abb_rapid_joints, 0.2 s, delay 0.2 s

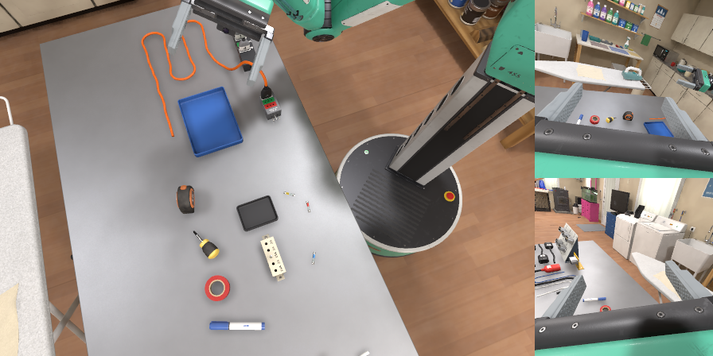R joints -6 36 51 130 -99 65 -37, 468 -497 1311, 95 28 -11, 30 -89 34, 110. L joints 63 45 -58 134 41 -34 -131, 509 1 1347, 50 -86 -7, -85 -50 17, 110. Torso joints 794. Camera 698 -255 1702, -28 -19 -94, -53 85 -1
T_ROB_R: MoveAbsJ [-6.4,36.4,51.4,129.8,-99.0,64.7,-36.7], vmax, fine, tool0;
T_ROB_R: g_MoveTo 110.0;
T_ROB_L: MoveAbsJ [63.1,45.1,-58.1,133.9,40.9,-33.6,-130.6], vmax, fine, tool0;
T_ROB_L: g_MoveTo 110.0;
Set_torso [793.6];

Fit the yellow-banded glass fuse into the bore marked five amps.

T_ROB_R: MoveAbsJ [-2.6,40.1,37.8,123.3,-97.3,68.1,-46.8], vmax, fine, tool0;
T_ROB_L: MoveAbsJ [63.2,45.1,-58.1,133.9,41.0,-33.7,-130.6], vmax, fine, tool0;
Set_torso [792.8];
